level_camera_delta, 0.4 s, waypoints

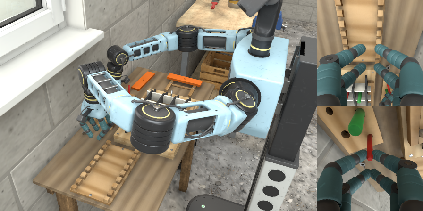R -174 778 1037, -20 96 -21, 74 0 -68, 4, tips 19 -10 130, 19 10 130, -19 6 130, -19 -5 131. L -169 697 794, 0 100 0, -93 0 37, 13, tips 19 15 131, 19 -15 131, -19 -15 131, -19 14 131. Base. Camera 836, 3 59 81, 100 -4 0

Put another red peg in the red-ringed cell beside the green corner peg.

R511436502500500500496t500513494i500481490m500482490r500519489 L500500500500500500499t500500500i500500500m500499500r500500500 B500500500
